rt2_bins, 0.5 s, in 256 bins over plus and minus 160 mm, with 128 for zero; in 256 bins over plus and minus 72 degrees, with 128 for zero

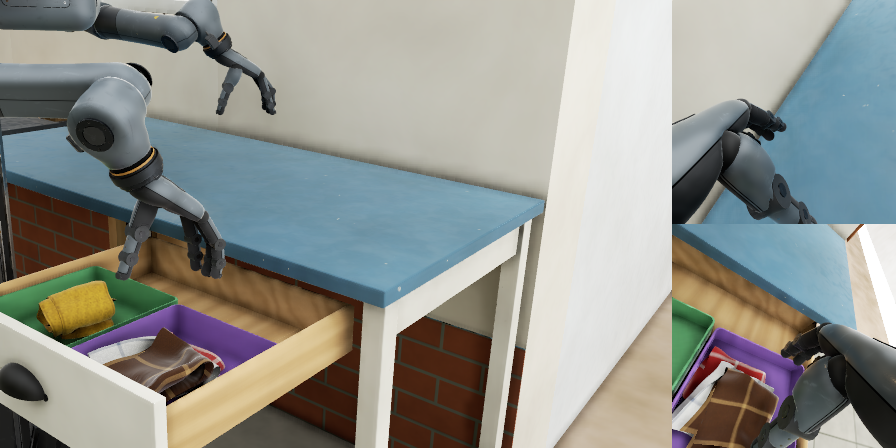R 207 -439 842, -13 -7 -99, 90 41 -15, 96, tips 17 -10 123, 29 102 124, 6 106 125, -18 106 121. L 424 255 931, -1 0 -100, -98 -18 1, 96, tips 17 13 122, 29 -106 124, 6 -107 125, -18 -106 121. Base. Camera 170 -1361 1213, 27 91 -32, 96 -27 4

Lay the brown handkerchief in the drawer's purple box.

0 102 92 158 134 117 111 0 128 127 128 129 131 127 128 128 128 128 128 128 128 128 128 128 128 128 0 128 128 128 128 128 128 128 128 128 128 128 128 128 128 128
